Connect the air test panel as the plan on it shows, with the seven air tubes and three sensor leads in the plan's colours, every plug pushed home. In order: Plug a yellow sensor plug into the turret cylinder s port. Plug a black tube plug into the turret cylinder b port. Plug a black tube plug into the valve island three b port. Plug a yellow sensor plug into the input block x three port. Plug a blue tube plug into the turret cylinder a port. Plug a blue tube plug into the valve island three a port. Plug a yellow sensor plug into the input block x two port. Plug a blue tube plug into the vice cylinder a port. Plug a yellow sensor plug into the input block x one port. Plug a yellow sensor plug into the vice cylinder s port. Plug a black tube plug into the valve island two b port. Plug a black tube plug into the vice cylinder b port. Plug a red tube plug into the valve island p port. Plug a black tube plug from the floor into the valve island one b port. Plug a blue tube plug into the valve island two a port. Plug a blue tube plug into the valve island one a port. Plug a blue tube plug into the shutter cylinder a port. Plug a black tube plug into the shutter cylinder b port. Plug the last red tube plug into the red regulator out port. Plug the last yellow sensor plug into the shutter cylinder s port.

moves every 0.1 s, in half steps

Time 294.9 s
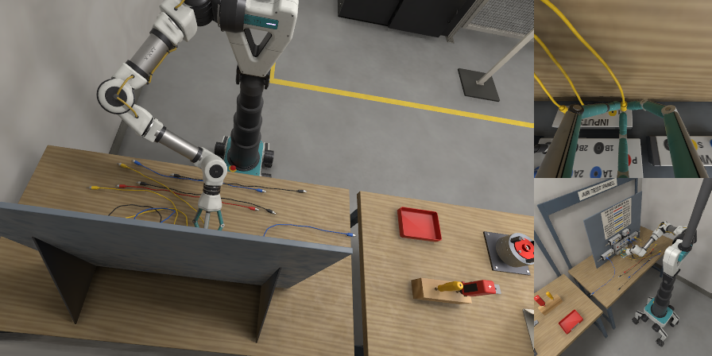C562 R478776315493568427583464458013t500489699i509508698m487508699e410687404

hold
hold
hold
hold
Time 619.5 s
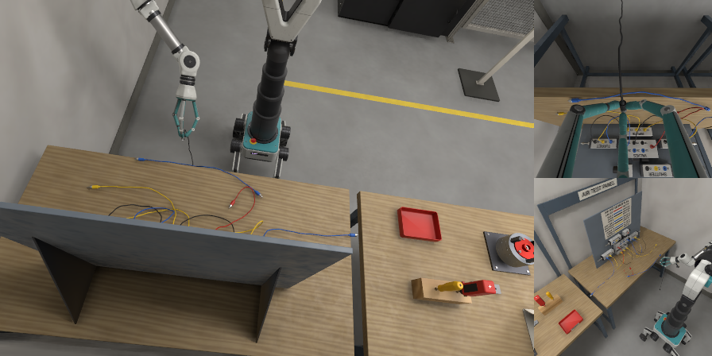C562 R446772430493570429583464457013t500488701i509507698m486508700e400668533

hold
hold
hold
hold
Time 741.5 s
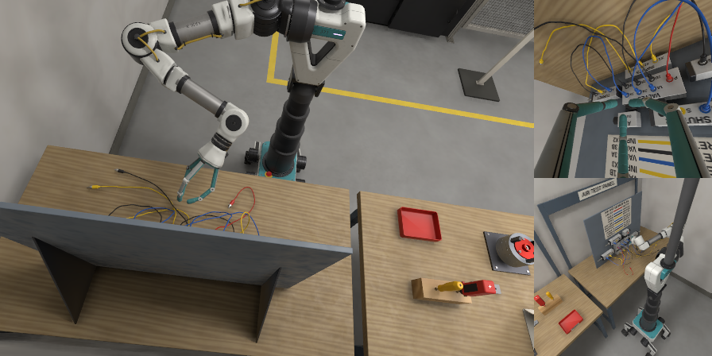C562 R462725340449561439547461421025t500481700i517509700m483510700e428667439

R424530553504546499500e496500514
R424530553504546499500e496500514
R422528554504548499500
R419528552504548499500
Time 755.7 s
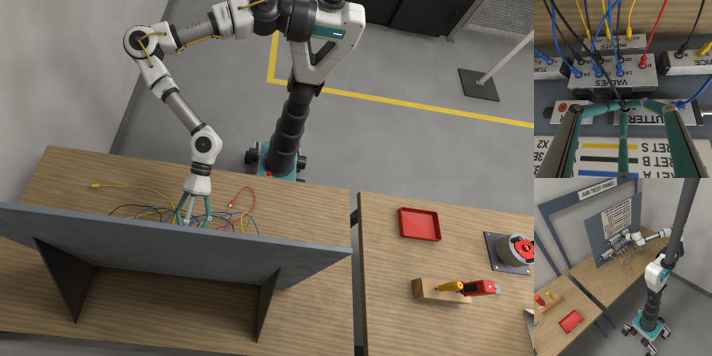C562 R468727307484552416581458459015t500489699i512506698m485509700e429670440

R504508507458494506500m507493496
R504506507462496507500m501499500
R505506505468496505500m498502502e501524516
R505504503476496505500m497503502
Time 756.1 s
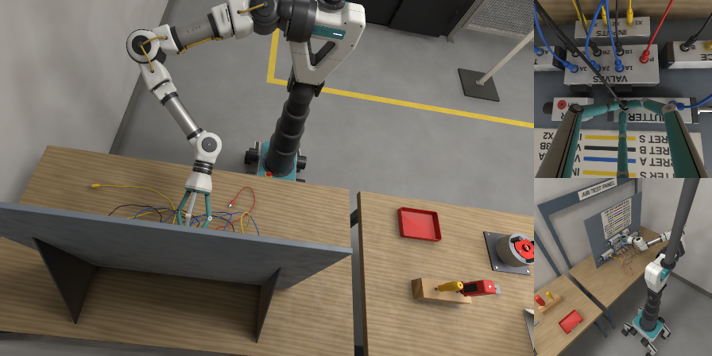C562 R468727307485533407583453470012t500489699i512506698m488506699e429676444

R505502503482496503500
hold
hold
hold
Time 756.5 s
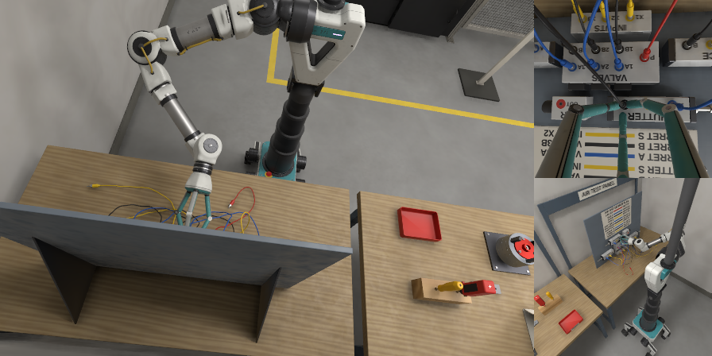C562 R468727307485528405584452473013t500489699i512506698m487507699e429678445

hold
Rt500507498i492493497
R505498503t500502499i497498499
R504506515t500499500i501500500
R505514526t500499500i501500500m499501500
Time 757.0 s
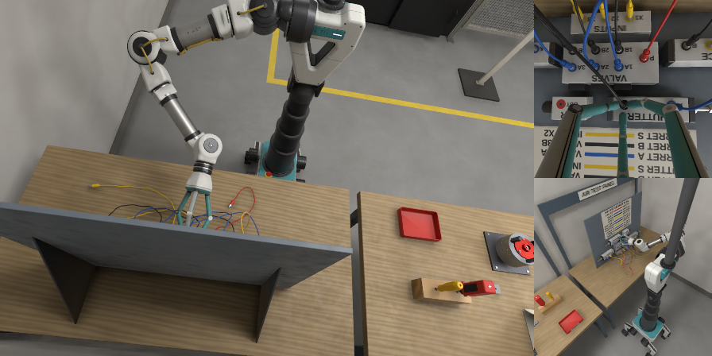C562 R468728308486528405584452473015t500488700i513507699m487507699e429678445

R504516530t500499500i502500500m498501500
R503510526i501500500m499500500
Rt500499500m501500500
R502500508t500497500i499500500m501500500
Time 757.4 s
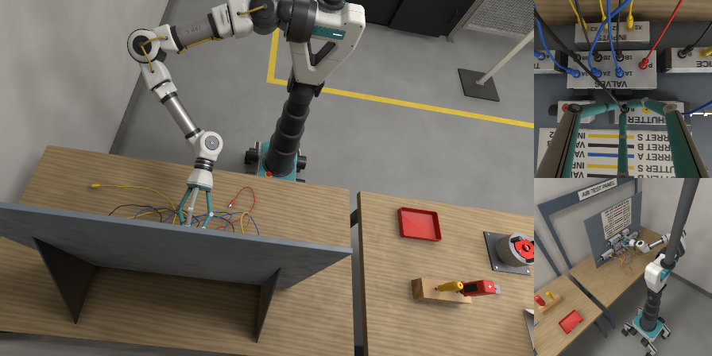C562 R468730312486528405584452473017t500487700i514507699m486508700e428678447

hold
hold
hold
Rt500513498i487493497m511493498
Rt500515497i484491494m517490493
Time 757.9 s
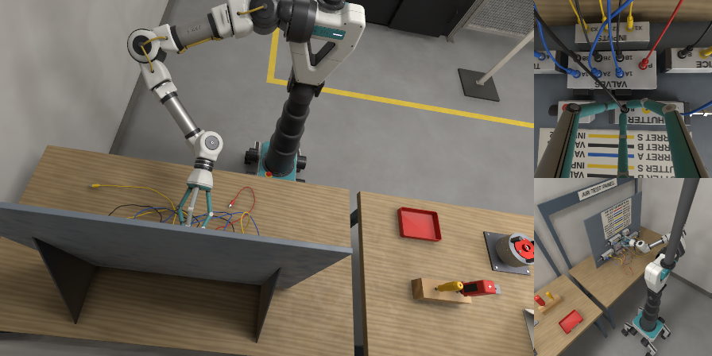C562 R468730312486528405584452474012t500488699i510505698m487507699e428678448

Rt500515497i485492495m517490493
R502498501t500516495i483491492m518491493
Rt500516494m518491492
Ri483489491
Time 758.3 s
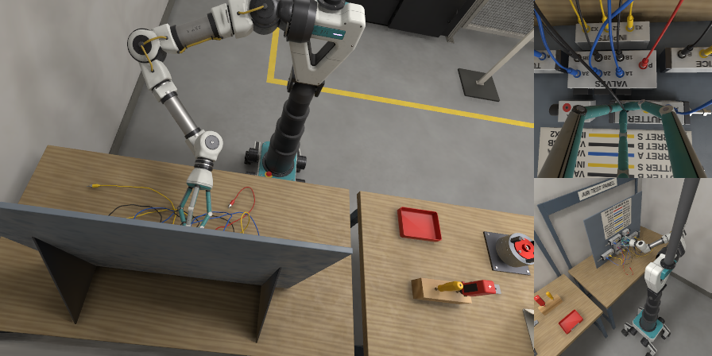C562 R468730312486527405584452474003t500494699i507505698m491506698e428678448

hold
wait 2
R504494499
R504490499
R505488495
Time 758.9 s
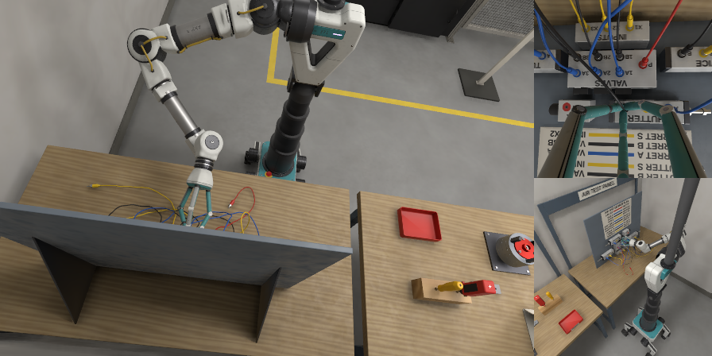C562 R468730312486527405584452474003t500495699i507505697m491505698e428678448

R504488491
R502490487
R501492481
R500496477
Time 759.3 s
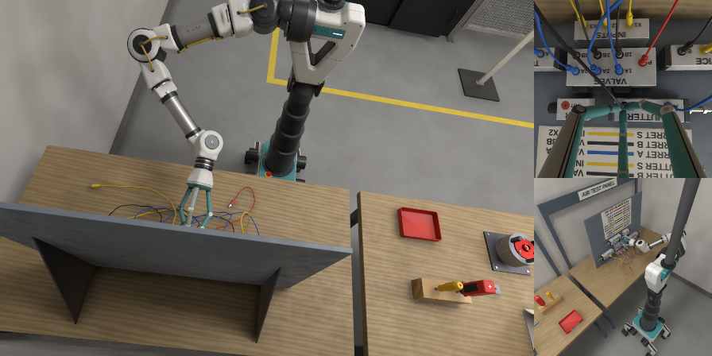C562 R468729311486528405584452474003t500495698i507505697m492505697e428678447

R499496475
R499498473
R499496475
hold
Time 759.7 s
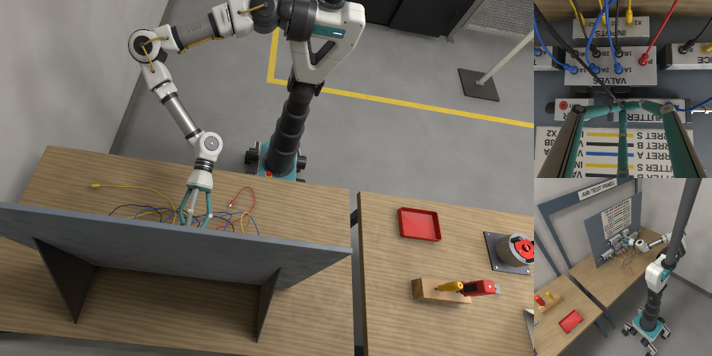C562 R468728310486528405584452474003t500494699i508504696m492504696e429678446

hold
hold
R500498485
R501498496
R501498502
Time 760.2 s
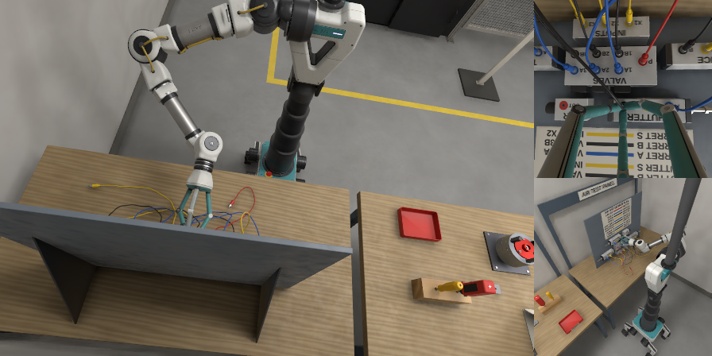C562 R468728310486528405584452474003t500494699i508504696m492504696e429678446

R502498508
R502498508
hold
hold
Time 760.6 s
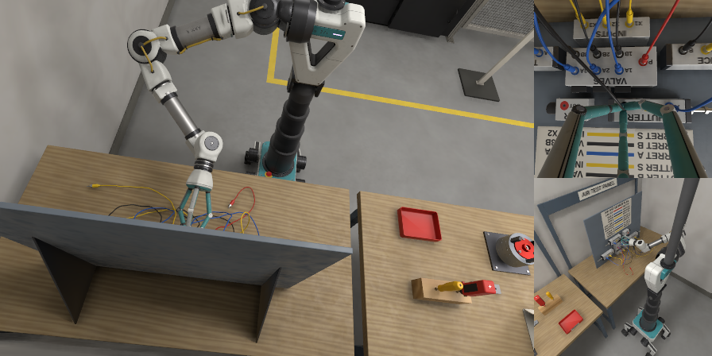C562 R468729310486527405584452474003t500495698i507504697m492505697e428678447

Rt500490501i505503503m496502502
Rt500483501i511506504m490505503
Rt500482501i512507503m489506503
Rt500494500i506504501
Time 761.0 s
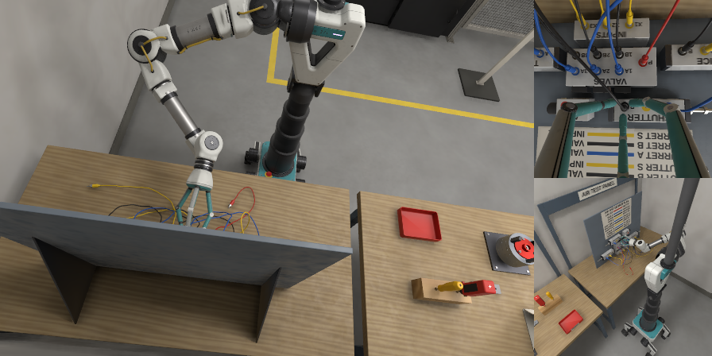C562 R468729311486528405584452473030t500477699i518511700m482510700e428678447

R503494503t500502500i500500499m499500500
R505480509m502499499
R505464517502500499500
R503448526510500497500
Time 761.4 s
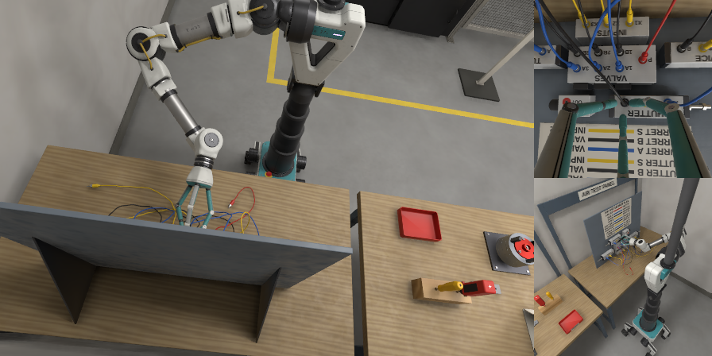C562 R468726313486528405584452473026t500481699i517510699m483510699e428677448

R505438532522498496500
R505438534532496495500
R511446538538496495500
R527472552540498495500
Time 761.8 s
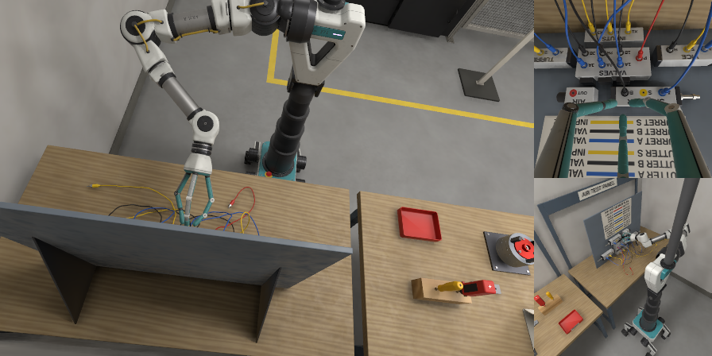C562 R469718318488543410583455467026t500481699i517510699m483510699e425668453

R544500568539504497500e496472501
R556532580530510498500e502496491
R563554584523516500500e506514477
R565568583515520500500
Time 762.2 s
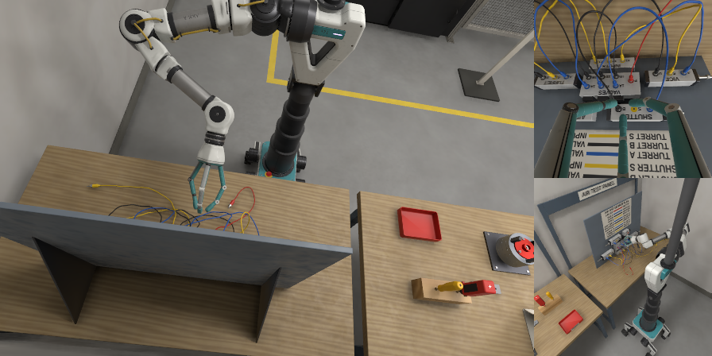C562 R478724333484560422580461454026t500481699i517510699m483510699e425666452

R567572583511520501500
R567574581509520502500
R564576579509520502500
R561582576509518502500
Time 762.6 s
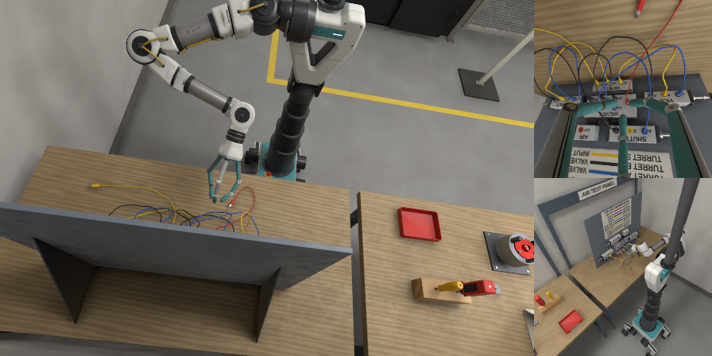C562 R488738347475564427574464443026t500481699i517510699m483510699e429676444

R558588571508516500500
R552596566508514500500e535566471
R549602561506512500500e535566477
R542606552504510501500e535562484
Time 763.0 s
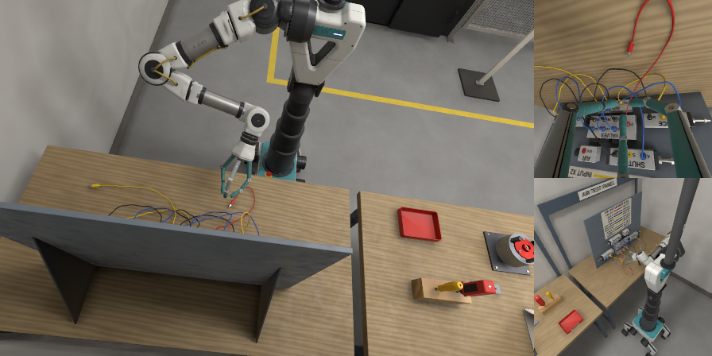C562 R496755358470567433569467436026t500481699i517510699m483510699e435688438

R536608546502508499500e533560493
R529600535502504499500
R520586527502502499500
R514562519
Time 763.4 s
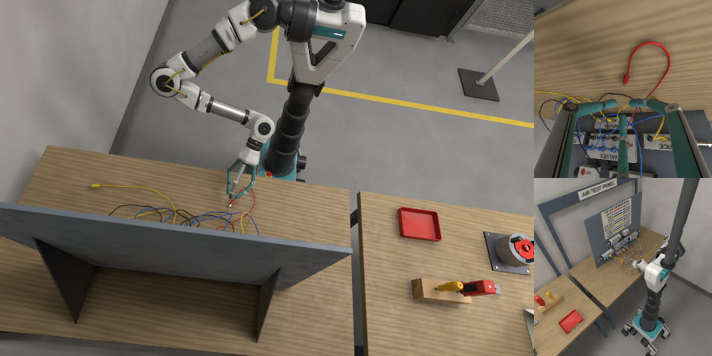C562 R501772364468568434567467433026t500481699i517510699m483510699e441699436

R510542512
R506524507
hold
hold
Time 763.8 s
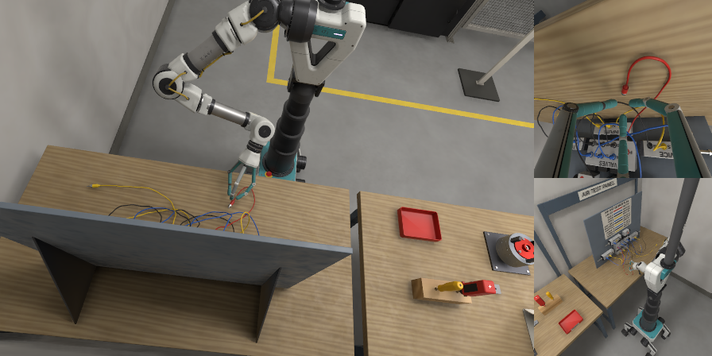C562 R501776365468568434567467433026t500481699i517510699m483510699e443701437

hold
hold
R502498501
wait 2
R503508497500506500500
R502522491500514500500t500507498i491495497m509495497
R502540487500520500500t500502500i499499500m502499500
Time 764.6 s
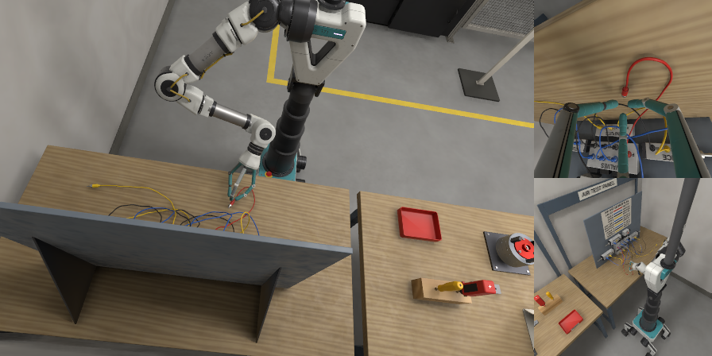C562 R501779364465568436564467430016t500485698i512507698m488507698e444703436

R504550484500522500500t500504499i496497499m505497499e535534477
R503546489t500512496i486492495m514492495
R503534495500508500500t500501500i498499500m502499500
R502520499t500495503i506503503m493504503
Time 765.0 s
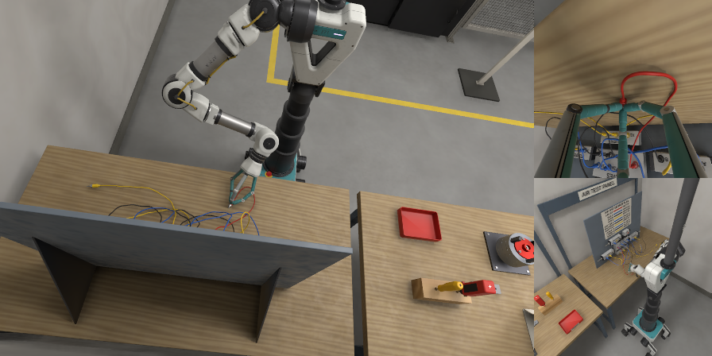C562 R501786362459568439558467425006t500489697i506507697m493504697e449708433

Rt500491503i511504504
R502506501500500500500t500495502i509501503
R502504501i505501501
hold
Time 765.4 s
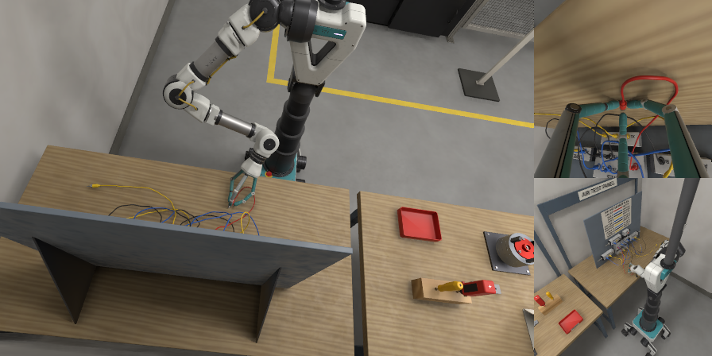C562 R501787362459568439558467425018t500485699i513508699m486508700e450709433

Ri505501502
Rt500495502
Ri505501502
Rt500495501
Ri506501502
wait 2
Rt500514497i483489493m501500500
hold
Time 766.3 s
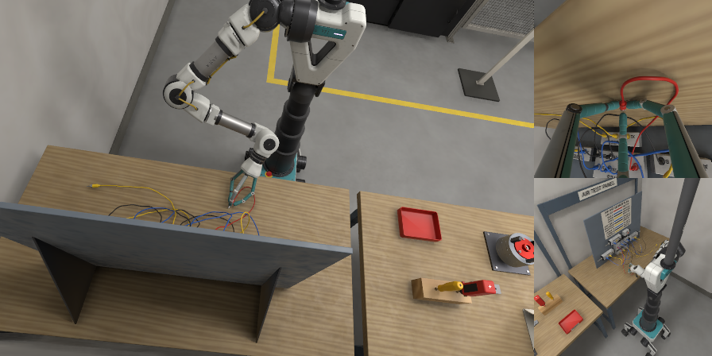C562 R501787362459568439558467425013t500489699i509508699m487508700e450709433

Rt500511498i486491494
Rt500507499i491486495
Ri495485496
hold
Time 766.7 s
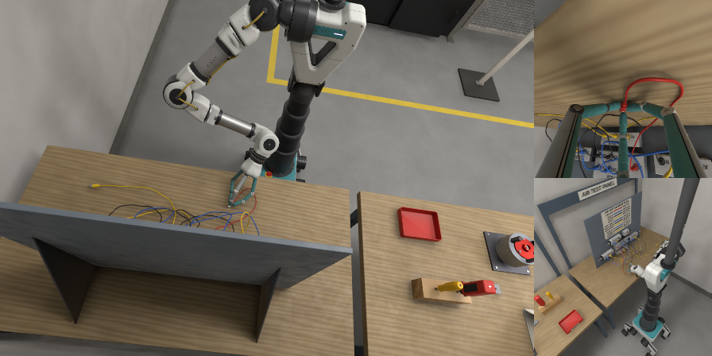C562 R501787362459568439558467425012t500489700i506509698m487508700e450709433

hold
hold
hold
R501500502
R501494502
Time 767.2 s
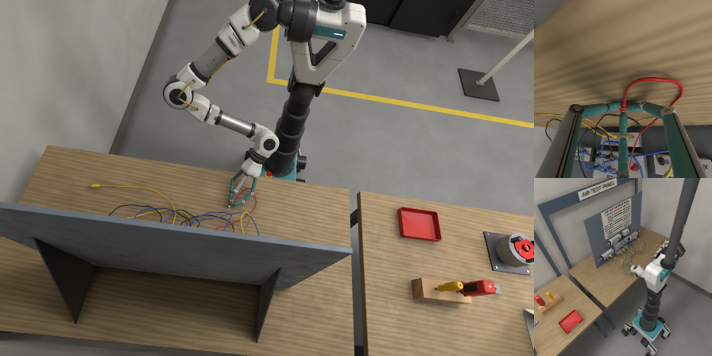C562 R501787362459568439558467425012t500489700i507509698m487508700e450709433

R497478503500498500500
R487460506499494498500
R465434510497482497500
R438418516496472495500e403394569
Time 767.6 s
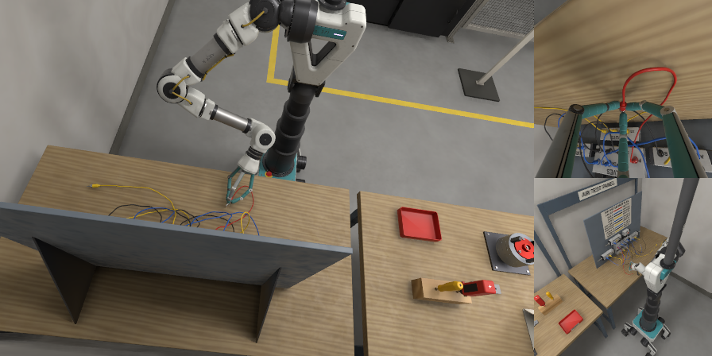C562 R499782362462568437560467427012t500488700i507507698m487508700e445705435

R415408516497466497500
R406408512497466497500
R400410508497466497500
R399412502497468497500
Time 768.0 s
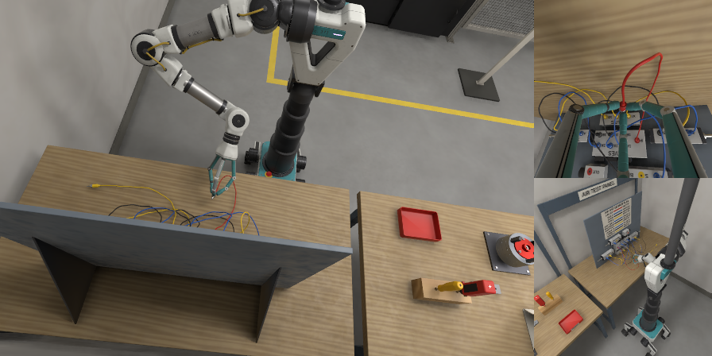C562 R482765364479568430574464443012t500488700i507507698m487508700e428682453

R396416499499470498500
R393420495498474501500
R391422491498474501500
R391422489498476501500
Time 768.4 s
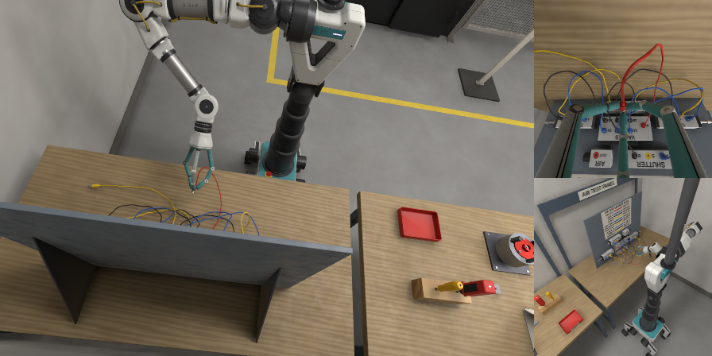C562 R466753363489568427581463454012t500488700i507507698m487508700e422660474

R391422483499478498500
R393422476499480498500
R398420464498484499500
R405420452498488501500
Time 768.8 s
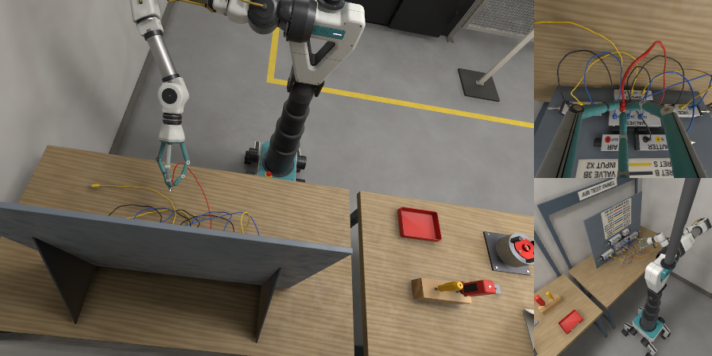C562 R448741359498568426586463464012t500488700i507507698m487508700e424647487

R414424437498496501500
R424430424501502502500e496496472
R439440411501508502500
R454452403502510499500
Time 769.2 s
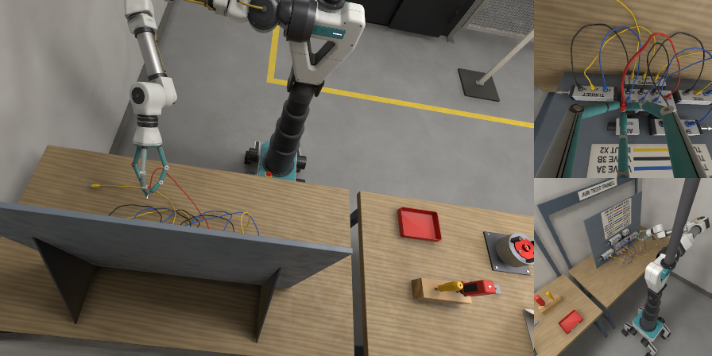C562 R433729346499567426586463465012t500488700i507507698m487508700e423645484

R468470403502510499500
R479482404502510499500
R489492410501510502500
R495498416501508502500
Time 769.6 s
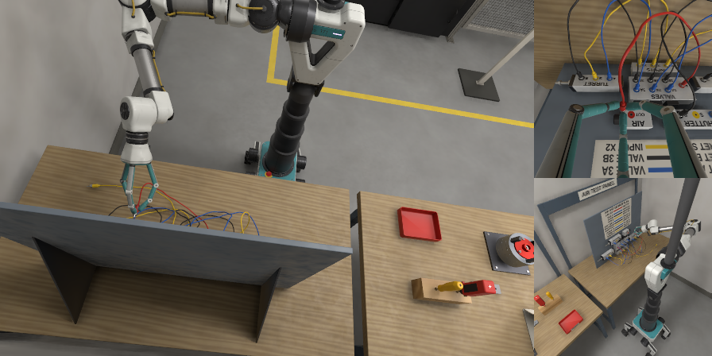C562 R428725327495568427584463460012t500488700i507507698m487508700e422656472

R498500436499506502500
R502502456
R502498479498504501500
R502498491
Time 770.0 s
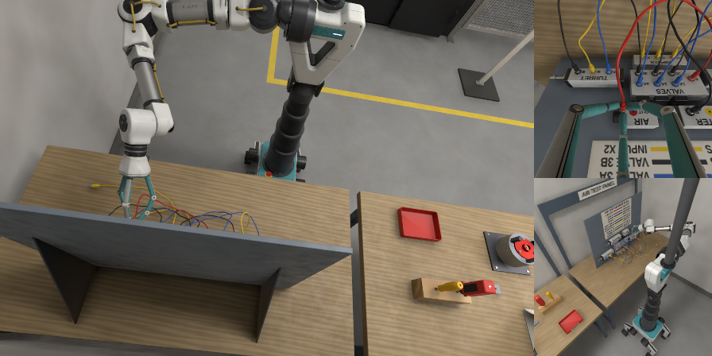C562 R427726320493568427583463458012t500488700i507507698m487508700e423663463

hold
hold
hold
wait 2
R518498491504498501500
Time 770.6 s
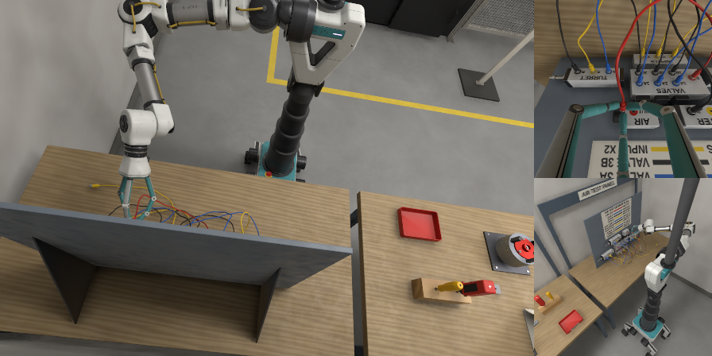C562 R427726319493568427583463457012t500488700i507507698m487508700e423663463

R530502481506494500500
R537502471508494500500
R532504468506494500500
R521500473
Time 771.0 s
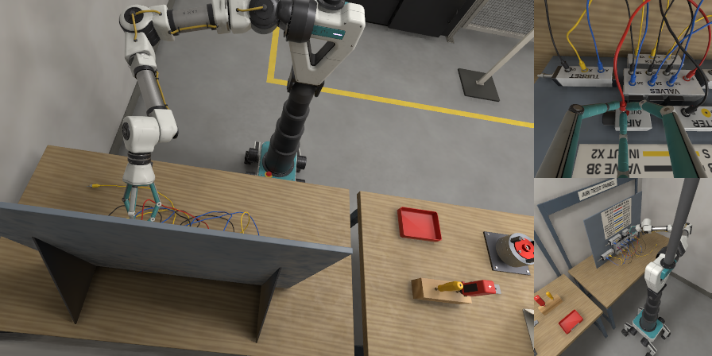C562 R432727314495571430584465459012t500488700i507507698m487508700e424667457

R510498478
R504496484
R502494487
R503494489
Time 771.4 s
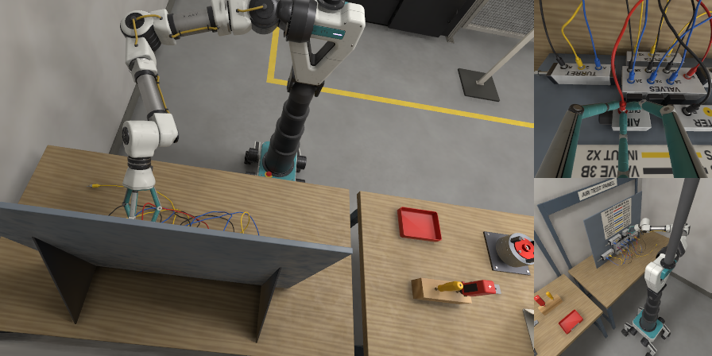C562 R433727312496571430584465459012t500487701i508506698m487508700e425669454

R503494489
hold
hold
hold
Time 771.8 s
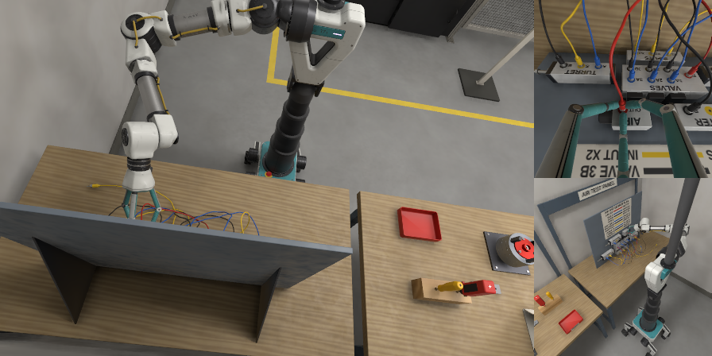C562 R433727311495571430584465459013t500487701i510505698m487508700e425669452

hold
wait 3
R503498497494500500500
R502500499487500499500
R502502501477500500500
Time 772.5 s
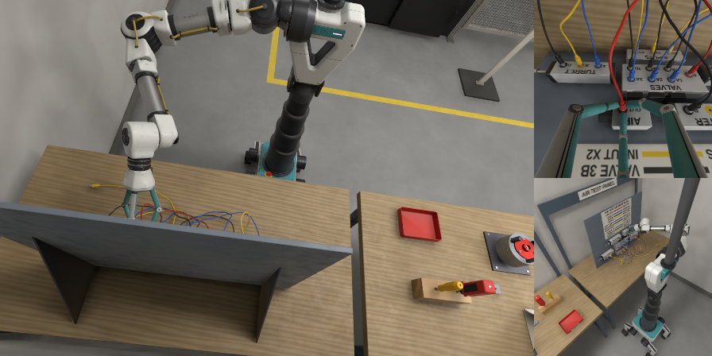C562 R433727311495570428584464460014t500487701i510504698m487508700e425669454

R501502504468500503500
R503504503461498503500
R504504505457498504500
R507506504459496501500
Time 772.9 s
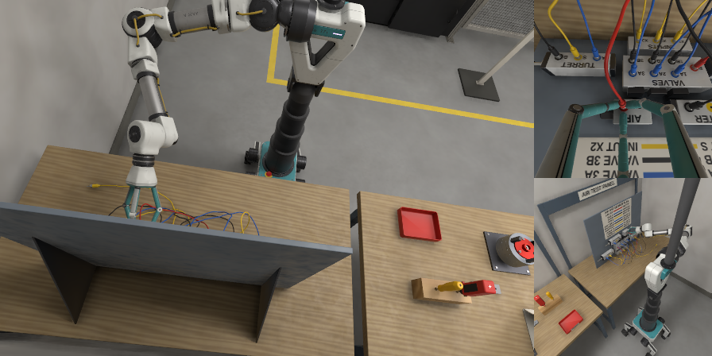C562 R432727310494554416585458467014t500487701i510505698m487508700e424671460

R510508506459496501500e513566540
R510510506465494502500e523588537
R508512506470496502500e533606536
R505508505477498500500e537602533
